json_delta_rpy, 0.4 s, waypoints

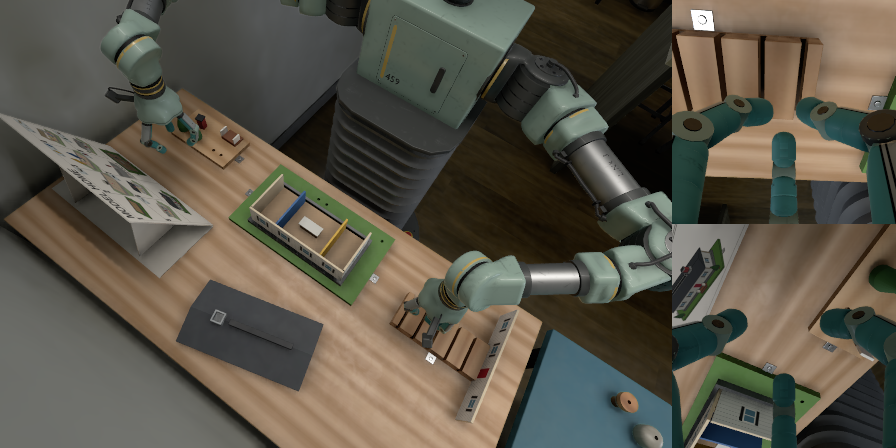R 454 -411 168, 0 1 -100, -100 1 0, 57, tips 0 -36 146, 31 18 146, -32 18 147. L 442 295 119, 0 0 -100, 55 -84 0, 20, tips 0 18 146, 15 -9 146, -16 -9 146. Base. Camera 732 151 859, -42 -16 -89, -55 82 11

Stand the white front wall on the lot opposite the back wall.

{"right": {"position": {"x": 0.1, "y": 0.4, "z": 0.1}, "thumb": {"thumb_x": 0.0, "thumb_y": -0.6, "thumb_z": -0.1}, "index": {"index_x": 0.3, "index_y": 0.1, "index_z": 0.0}, "middle": {"middle_x": 0.1, "middle_y": 0.2, "middle_z": -0.1}}, "left": {"position": {"x": -10.2, "y": 180.4, "z": -8.3}, "rotation": {"roll": 0.2, "pitch": -0.5, "yaw": -30.5}, "thumb": {"thumb_x": 0.0, "thumb_y": 0.1, "thumb_z": 0.0}, "index": {"index_x": 0.5, "index_y": -0.2, "index_z": -0.3}, "middle": {"middle_x": 0.1, "middle_y": -0.6, "middle_z": 0.5}}, "base": {"forward": 0.1, "left": -0.1, "turn_left": 0.0}}
